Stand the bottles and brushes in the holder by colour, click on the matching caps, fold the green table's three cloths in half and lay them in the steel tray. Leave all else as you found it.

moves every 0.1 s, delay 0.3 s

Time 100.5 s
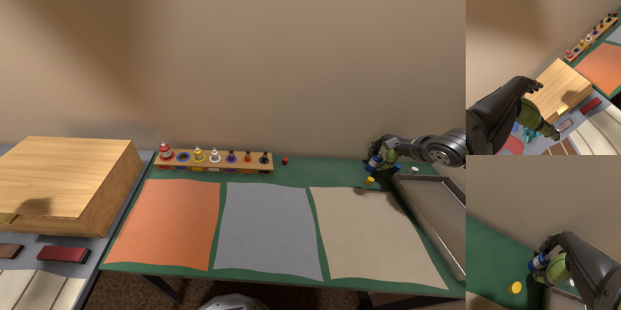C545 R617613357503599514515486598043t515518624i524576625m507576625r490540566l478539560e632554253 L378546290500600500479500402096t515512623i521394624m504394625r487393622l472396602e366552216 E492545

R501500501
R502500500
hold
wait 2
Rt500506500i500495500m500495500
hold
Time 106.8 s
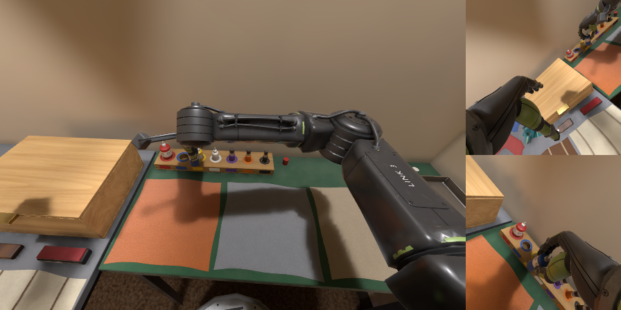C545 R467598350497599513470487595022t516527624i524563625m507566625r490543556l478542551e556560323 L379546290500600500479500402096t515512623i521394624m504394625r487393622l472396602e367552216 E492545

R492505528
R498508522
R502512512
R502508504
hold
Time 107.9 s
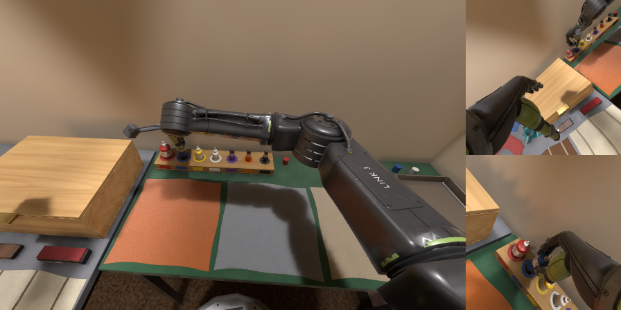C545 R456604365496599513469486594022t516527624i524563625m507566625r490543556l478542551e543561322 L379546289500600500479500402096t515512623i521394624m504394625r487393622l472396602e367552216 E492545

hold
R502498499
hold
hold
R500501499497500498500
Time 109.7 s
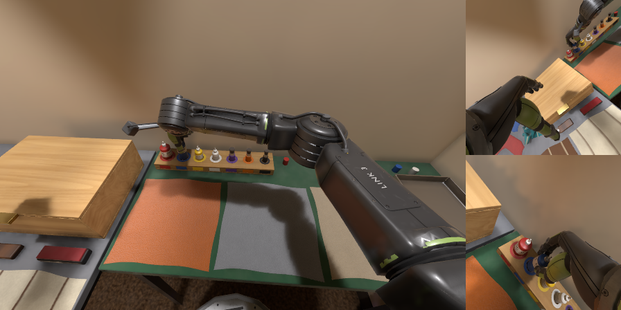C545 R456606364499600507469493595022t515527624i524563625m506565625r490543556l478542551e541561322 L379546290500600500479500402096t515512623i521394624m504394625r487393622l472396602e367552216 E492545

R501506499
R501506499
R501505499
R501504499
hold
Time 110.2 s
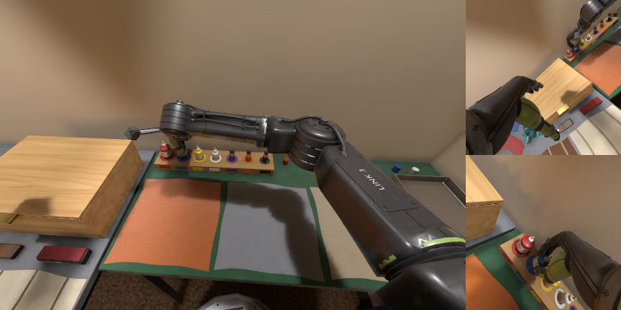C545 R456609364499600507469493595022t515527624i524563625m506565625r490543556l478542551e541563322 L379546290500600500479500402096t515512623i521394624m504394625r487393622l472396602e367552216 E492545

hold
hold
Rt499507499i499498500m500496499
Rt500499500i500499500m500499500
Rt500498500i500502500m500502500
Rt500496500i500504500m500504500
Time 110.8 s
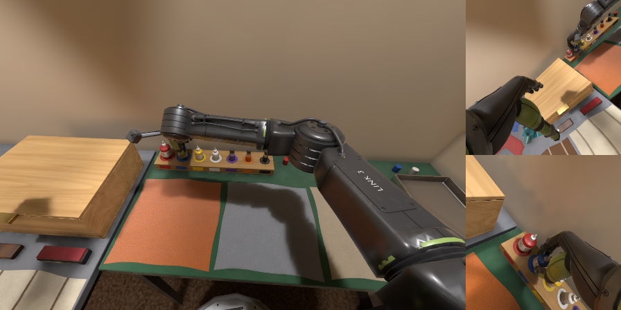C545 R456611364499600507469493595022t515527624i524563625m506565625r490543556l478542551e541565321 L379546290500600500479500402096t515512623i521394624m504394625r487393622l472396602e367552216 E492545

Rt500492500i500512500m500510500r500499502l500499501
Rm500510500r500500504l500499503
Rt500495500m500506500r500499504l500499503
Rt500499500r500498506l501498506
Ri500501500r500498505l500500503
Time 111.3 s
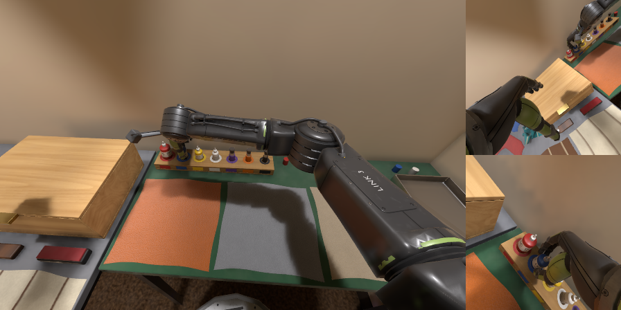C545 R456611364499600507469493595037t515520625i524571625m506572625r490542557l478541552e541564321 L379546290500600500479500402096t515512623i521394624m504394625r487393622l472396602e367552216 E492545

Rr500500503l500500503
Rr500500502l500500502
Rr500500502l501499503
Rl501500501
Rl501500501
hold
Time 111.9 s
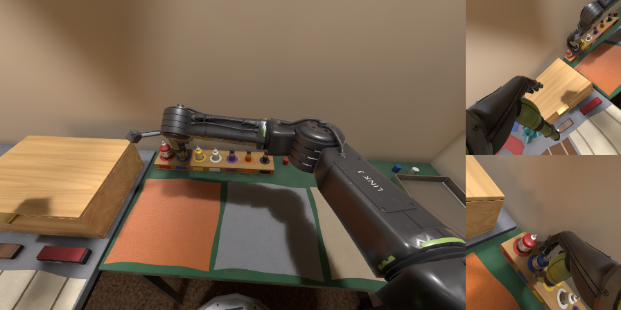C545 R456611364499600507469493595044t515517625i524576625m506576625r490541564l478540558e541564321 L379546290500600500479500402096t515512623i521394624m504394625r487393622l472396602e367552216 E492545

R501494499t500506500i500495500m500496500
R501485499
R501474499m500496500
R501465499t500503499m500499500
R509466496501501500500t500508498i499497499m500497499r500500498l500500498
R523477491501503500500t500502499i500499500m500499500r500499500l500499500
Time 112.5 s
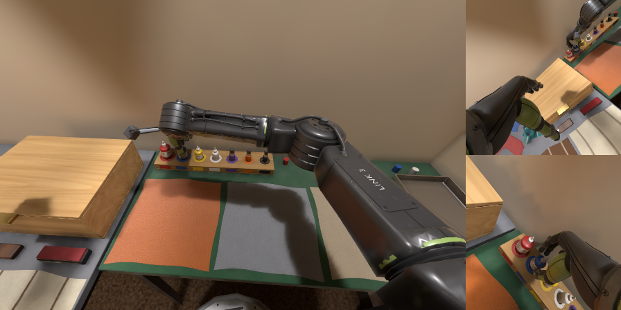C545 R456607364499600507469493595035t515522625i524572625m506573625r490541566l479539560e541563322 L379546290500600500479500402096t515512623i521394624m504394625r487393622l472396602e367552216 E492545

R534488491501505500500t500505499i500497500m500497500r500500499l500500499e529494503
R540496495501505500500t500495501i500501501m500500501r500500501l500500501e533497502
R541501498501505500500r500500501e535502500
R540503499501505500500e533502499
R540502499501505500500 Le500502501
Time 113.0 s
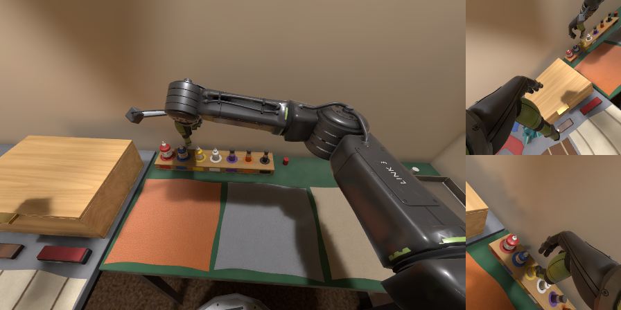C545 R467594361499600509474491596026t515528623i524569625m506570625r490540565l479539559e549557323 L379546290500600500479500402096t515512623i521394624m504394625r487393622l472396602e367552216 E492545

R541502498500505500500
R540500499501504501500
R541504499501505500500
R541502499501505500500
R540502499501505500500
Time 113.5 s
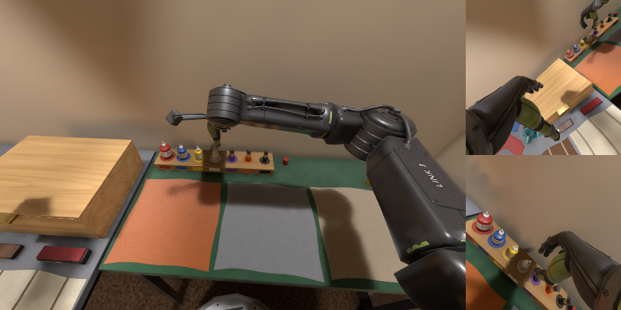C545 R489596361499599511483489598032t515523624i523570626m506570625r490540566l479539559e569557322 L379546290500600500479500402096t515512623i521394624m504394625r487393622l472396602e367552216 E492545

R540501499501505500500
R540502498501505500500
R541502498501505500500
R541502499501505500500e530499482
R540502499501505500500e531497480
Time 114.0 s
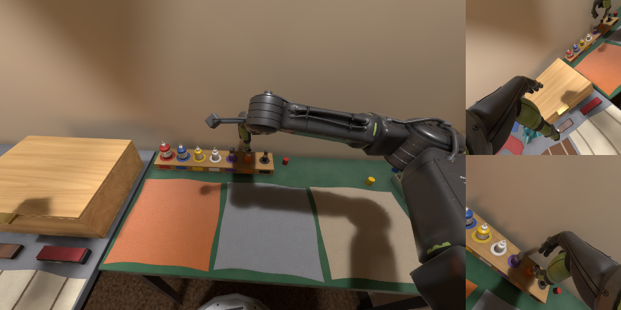C545 R511597361500599514493486599032t515523624i523570626m506570625r490540566l479539559e587560316 L378546290500600500479500402096t515512623i521394624m504394625r487393622l472396602e367552216 E492545

R540502499501505501500
R539505500501505500500
R534512501501504500500
R528520503501503500500
R523528506501502500500
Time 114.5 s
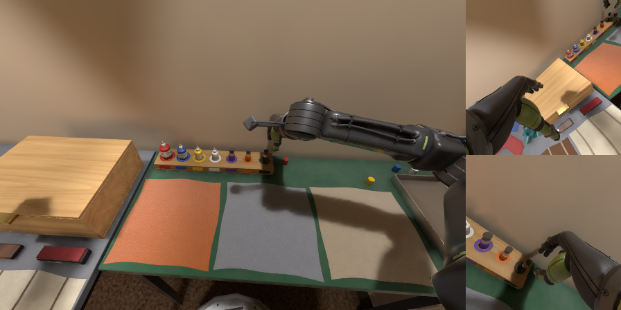C545 R533599361501599516502484599032t515523624i523570626m506570625r490540566l479539559e604560305 L378546290500600500479500402096t515512623i521394624m504394625r487393622l472396602e367552216 E492545

R516532506500502500500
R508531503
R503525501e501507498
R502519501m500502500e499504500
R501512501
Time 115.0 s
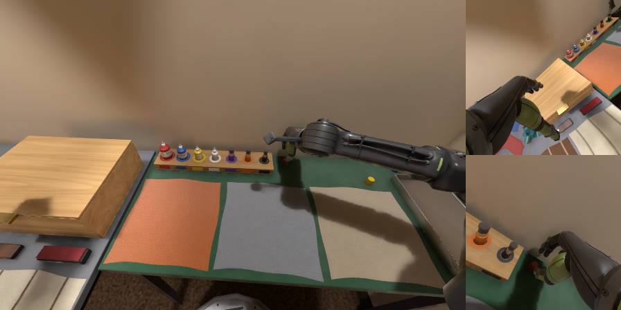C545 R545613363502598517507483598032t515523624i523570626m506569625r490540566l479539559e612565296 L378546290500600500479500402096t515512623i521394624m504394625r487393622l472396602e367552216 E492545

hold
Rm501503500
hold
hold
R500500500t500505500i500494500m500496500
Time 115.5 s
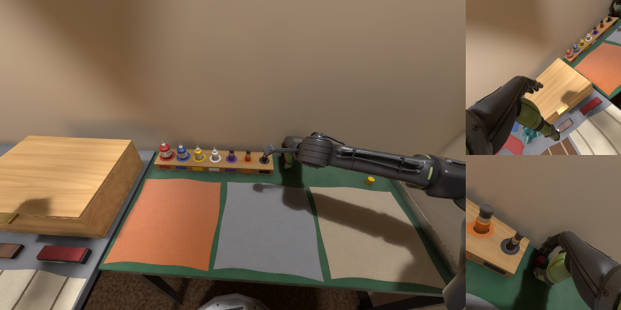C545 R546620363502598518507482598032t515523624i523570626m506570625r490540566l479539559e612568296 L378546290500600500479500402096t515512623i521394624m504394625r487393622l472396602e367552216 E492545

R500501500
Ri500494500
R500500499t500504500i500494500m500496500
Rt500504500i500494500m500496500
Ri500494499m500496500
Rt500504500i500494499m500496500
Rt500504500i500494500m500496500
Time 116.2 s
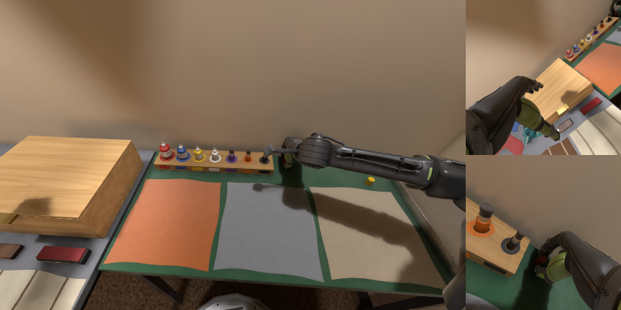C545 R546621363502598517507483598021t515528624i523563626m506565625r490540566l479539559e612568296 L378546290500600500479500402096t515512623i521394624m504394625r487393622l472396602e367552216 E492545

Rt500502500m500496500
Rt500505499i500499499m500498499
Rt501515495i498495497m499494497r500500498l500500498
Rt502524491i498491495m499491495r500500497
R501499500t502525490i498489495m499489495l501500497
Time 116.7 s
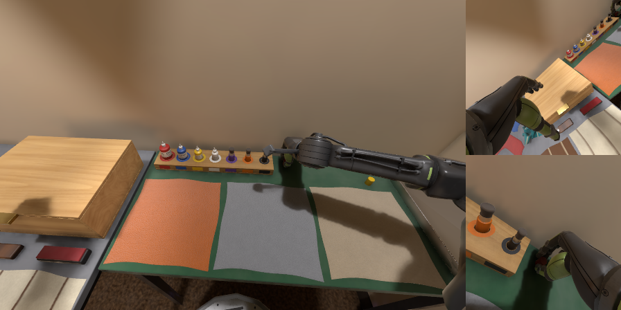C545 R545621363502598517507483598012t515531625i524556626m507560625r490540566l479539559e612568296 L378546290500600500479500402096t515512623i521394624m504394625r487393622l472396602e367552216 E492545

Ri498489496m500488495r500500497
Ri498492497m500486494r500500497l501501497
Rm500485493
Rr500500497l500500498
R500500500l500500498
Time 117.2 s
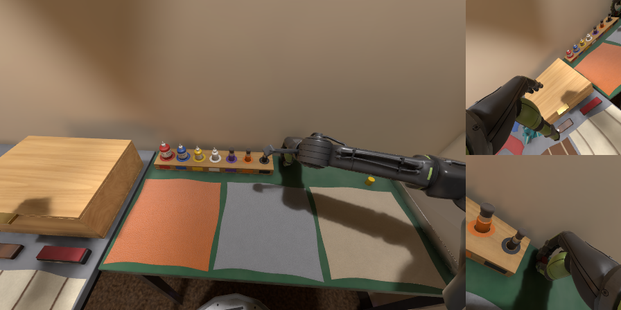C545 R545621363502598517507483598006t516536623i524552624m506561625r490540563l479539557e612568296 L378546290500600500479500402096t515512623i521394624m504394625r487393622l472396602e367552216 E492545

Rr500501497l500500498
hold
R501499500l500501498
R501497499r499501498
R501489497
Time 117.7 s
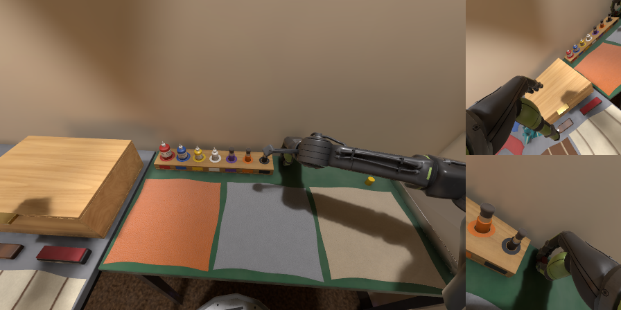C545 R545621363502598517507483598006t516536623i524552624m507561625r490541558l479540553e612568296 L378546290500600500479500402096t515512623i521394624m504394625r487393622l472396602e367552216 E492545

R500479495
R497470493r500502499l500501500
R493464491
R488462492500499500500
R482466493500498500500e491486512
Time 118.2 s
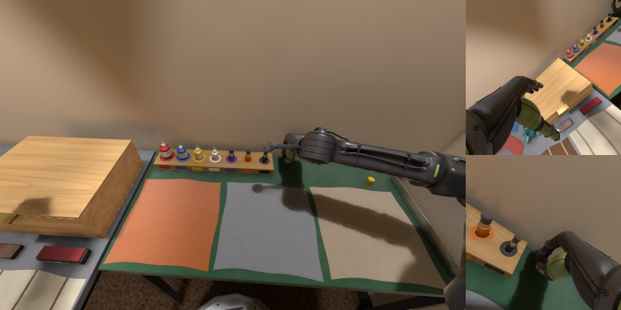C545 R545615362502598517507482598006t516536623i524552624m507561625r490542556l478541551e613567295 L378546290500600500479500402096t515512623i521394624m504394625r487393622l472396602e367552216 E492545

R474474496500497500500e484487518
R467482500500496500500
R463488502500495500500
R462490503500495500500
R461490503500495500500t501521492i498494498m498484492
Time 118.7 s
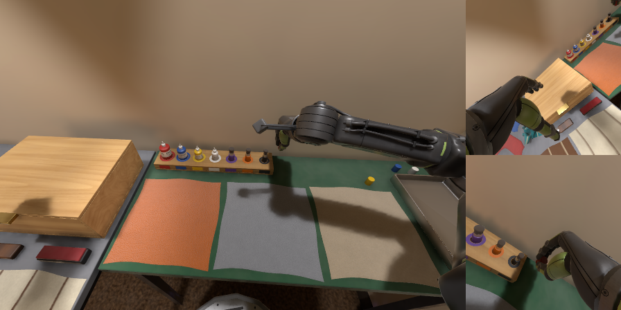C545 R534597359501598518504482598006t516536623i524552624m507561625r490543556l478542551e608560301 L378546290500600500479500402096t515512623i521394624m504394625r487393622l472396602e367552216 E492545

R462491503500495500500
R462491502500495500500e470495517
R462491502500496500500e468493516 Le500500500
R462493503501496501500e467495514
R461497502501496501500e468499512
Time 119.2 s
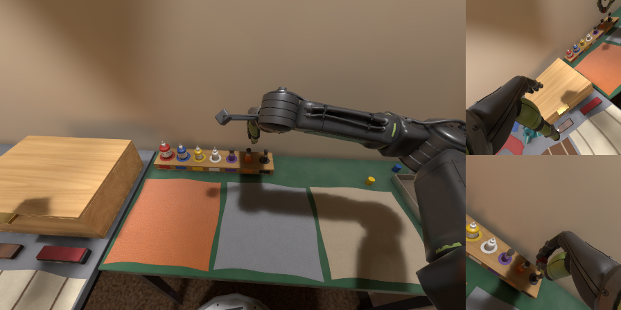C545 R513592360500598517494483598006t516536623i523553624m505560625r490543556l478542551e592559313 L378546290500600500479500402096t515512623i521394624m504394625r487393622l472396602e367552216 E492545

R460496503501495500500e464497511
R462499503500496500500e464498509
R461499502500496501500e465499507
R461500502500496501500e466500505
R461499502501496500500t500521492i499493497e464498504
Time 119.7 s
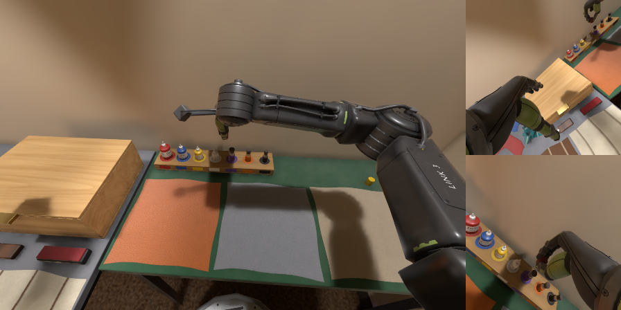C545 R490590362498598518486482597006t516536624i523553625m505560625r490543556l478542551e574556321 L378546290500600500479500402096t515512623i521394624m504394625r487393622l472396602e367552216 E492545

R461499502501496500500
R461499502500496501500
R461498503500496501500
R461499503501495500500
R462500502501496500500e464495494
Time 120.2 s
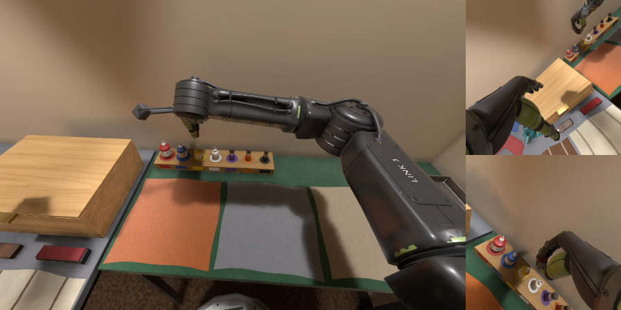C545 R468590363497598517479483596005t516536624i524552624m505560625r490543556l478542551e554555323 L379546290500600500479500402096t515512623i521394624m504394625r487393622l472396602e367552216 E492545

R467503501501497501500e469489493 Le500498498
R473506501501497501500t499521491e474493494
R483508500e482500495 Le500501500
R491506499500499501500
R497504499
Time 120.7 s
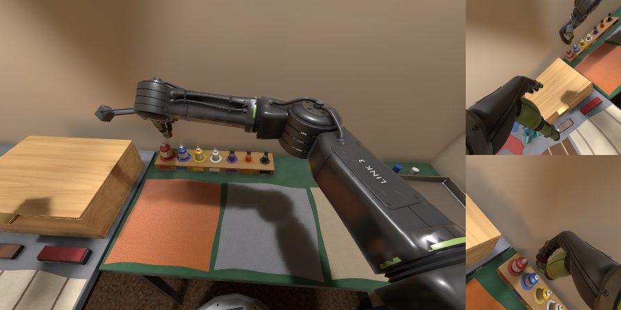C545 R447592365496598517472483594005t516536624i524552624m505560625r490543556l478542551e535553321 L379547290500600500479500402096t515512623i521394624m504394625r487393622l472396602e367552216 E492545

hold
hold
hold
hold
hold
hold
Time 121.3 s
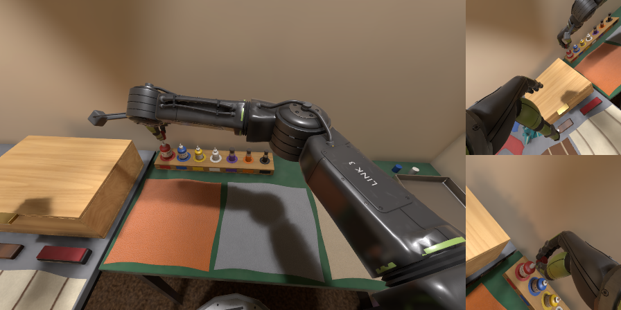C545 R443595365495598517471483594005t516536624i524552624m505561625r490543556l478542551e530553319 L379546290500600500479500402096t515512623i521394624m504394625r487393622l472396602e367552216 E492545

Rt498520492m500484492
hold
Rt498517494i498496499m500485493
Rt498513495i499498499m501487493
R500499499500499499500
R498502498500500496500
R497504497500500495500t499515495m499488495
R498505497501500497500
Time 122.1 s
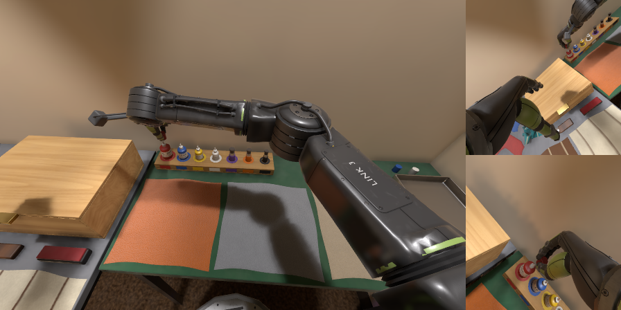C545 R443595365495598517471483594006t515535624i523552624m505560625r490543556l478542551e530554319 L379546290500600500479500402096t515512623i521394624m504394625r487393622l472396602e367552216 E492545

R500505499
R501506499500500500500
R502506499
hold
R501500499
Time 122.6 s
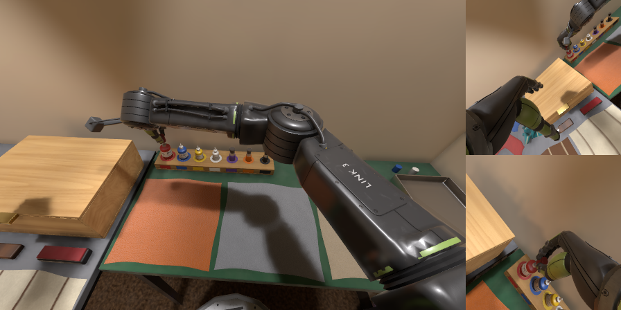C545 R442597364500599517469484594007t514534624i523552624m506561625r490543556l478542551e527554318 L379546290500600500479500402096t515512623i521394624m504394625r487393622l472396602e367552216 E492545

hold
Rt500515495i499499500m500487494
hold
hold
R500500500
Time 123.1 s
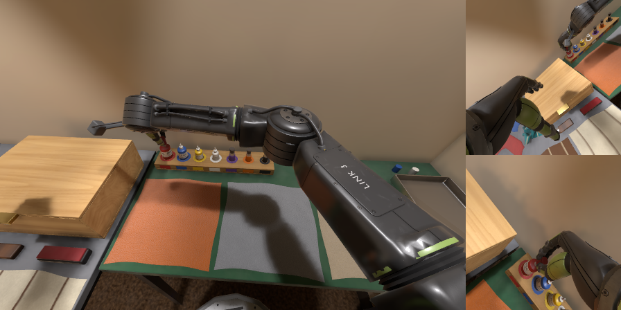C545 R442599364500599517469484594007t514535624i523552624m506561625r490543556l478542551e527555318 L379546290500600500479500402096t515512623i521394624m504394625r487393622l472396602e367552216 E492545

R500501500
R501503499
R501503499
R501503499
R501503499
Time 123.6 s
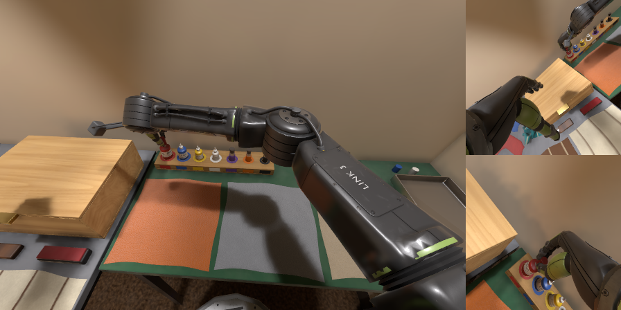C545 R442600364500599517469484594007t514534624i523552624m506561625r490543556l478542551e526555318 L379546290500600500479500402096t515512623i521394624m504394625r487393622l472396602e367552216 E492545

R501503499
R501502499
R501503499t502516494i500498499m499486493
R501504499t502519493i499497498m499485492
Rt502521492i499496498m499484492
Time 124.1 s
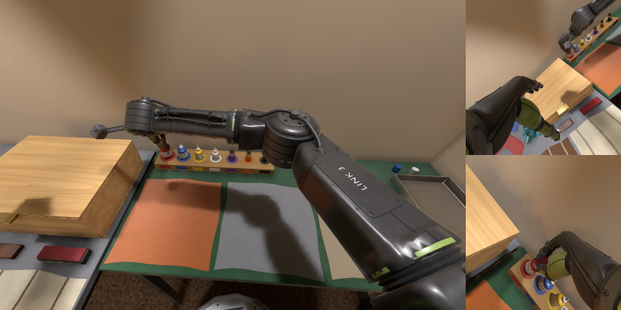C545 R441602364500599517469484594007t514535624i523552624m506561625r490543556l478542551e526557318 L379546290500600500479500402096t515512623i521394624m504394625r487393622l472396602e367552216 E492545

Rt502522491i499495498m500484492
hold
R502503500
hold
R501503500499500500500
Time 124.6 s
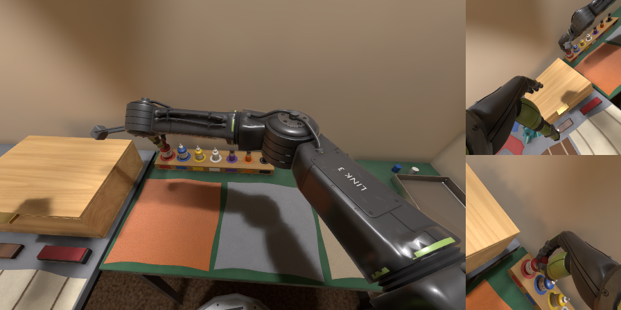C545 R441602365500598517469483594006t515535623i523552624m506560624r490543556l478542551e526557318 L379546290500600500479500402096t515512623i521394624m504394625r487393622l472396602e367552216 E492545

R502502500497500502500
R503502500495500505500
R503502501494500506500
R503502501495500505500
R502503500497500503500
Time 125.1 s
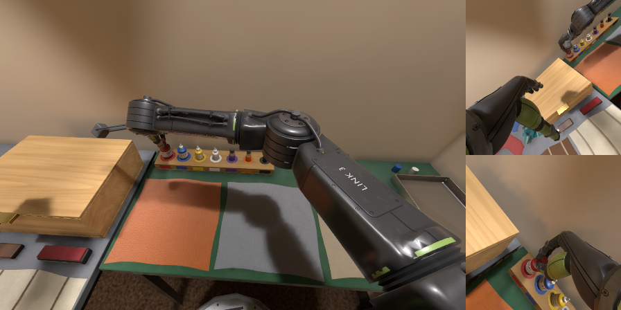C545 R442602365498599515470485594006t515535623i523552624m507561624r490543556l478542551e526557318 L379546290500600500479500402096t515512623i521394624m504394625r487393622l472396602e367552216 E492545

R501504500
R501505500499500500500
R502506499
hold
hold
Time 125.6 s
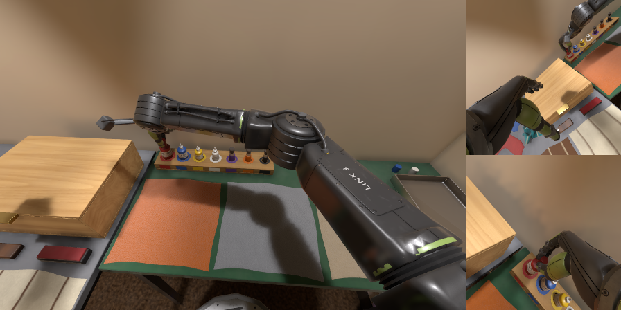C545 R442602365492599509470489595006t515535623i523552624m507561624r490543556l478542551e529559319 L379546290500600500479500402096t515512623i521394624m504394625r487393622l472396602e367552216 E492545

hold
R501503500
R501501500
R501499500
R502498499
R502496499
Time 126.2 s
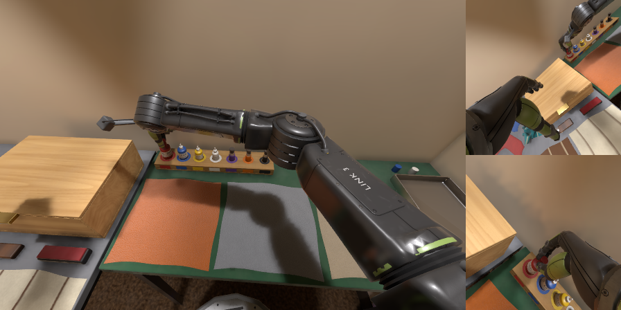C545 R442602365492599509470489595006t515535623i523552624m507561624r490543556l478542551e529559319 L379546290500600500479500402096t515512623i521394624m504394625r487393622l472396602e367552217 E492545

R501495499
R501495499
hold
hold
hold
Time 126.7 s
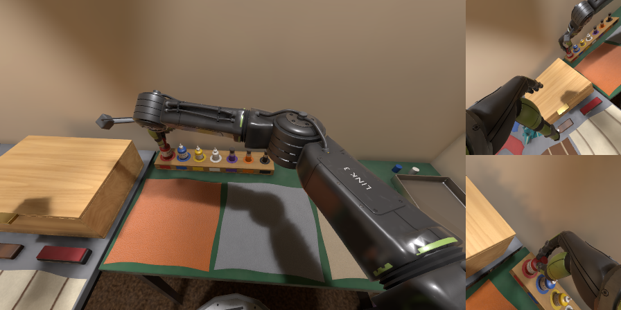C545 R442601365492599509470490595006t515535623i523552624m507561624r490543556l478542551e529558319 L379546290500600500479500402096t515512623i521394624m504394625r487393622l472396602e367552216 E492545

R501500500i499496499
R501501500
R501502499
R501501499
R501500499
hold
